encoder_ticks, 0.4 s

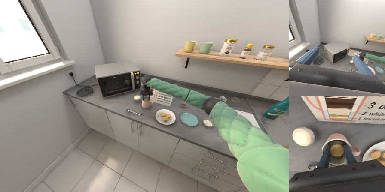R joints 68 24 -75 84 -111 93 66, 858 -33 984, 0 0 -100, -17 -99 0, 42. L joints 25 60 43 129 -95 86 5, 516 562 1587, 93 -30 -20, -32 -94 -12, 110. Torso joints 820. Base. Head -1 38. Camera 150 3 1591, 78 -2 -62, -2 -100 0
2816,2325,1199,3005,782,3104,2799,42,2336,2732,2538,3513,962,3028,2102,110,820,0,0,2048,2033,2480

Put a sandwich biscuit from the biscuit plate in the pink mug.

2811,2323,1196,2999,777,3097,2796,57,2336,2732,2538,3513,962,3028,2102,110,820,0,0,2048,2035,2479
